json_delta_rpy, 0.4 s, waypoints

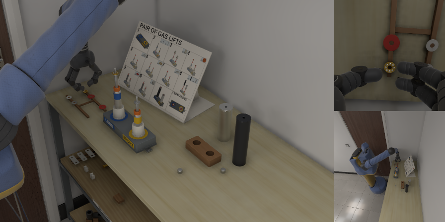R 633 266 33, -1 0 -100, -100 4 1, 22, tips 0 -23 159, 15 22 160, -15 22 160. Base. Camera -178 -1323 1114, 51 64 -57, 78 -62 0

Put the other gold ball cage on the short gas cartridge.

{"arm": {"position": {"x": 2.2, "y": -2.4, "z": -29.2}, "rotation": {"roll": 0.3, "pitch": -0.2, "yaw": 0.0}, "grip": 0.14, "thumb": {"thumb_x": 0.0, "thumb_y": 0.2, "thumb_z": 0.0}, "index": {"index_x": 0.0, "index_y": 0.2, "index_z": 0.1}, "middle": {"middle_x": 0.0, "middle_y": 0.4, "middle_z": 0.1}}}
